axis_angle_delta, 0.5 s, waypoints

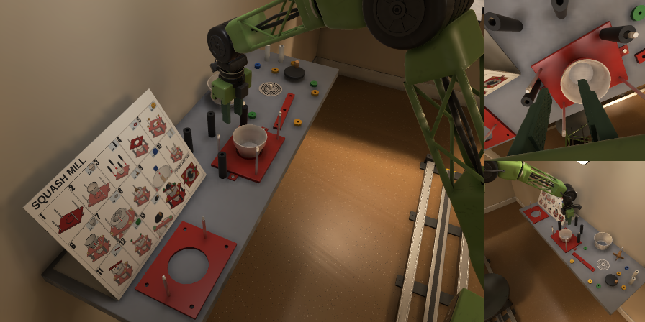R 888 -142 145, 0 0 -100, -7 -100 0, 38. Base. Camera 372 543 855, 40 -57 -72, -81 -58 1

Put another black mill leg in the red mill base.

position: -3.1 9.1 -1.7; rotation: 0.00 0.00 -1.00 4.2
base: 0.0 0.0 0.0
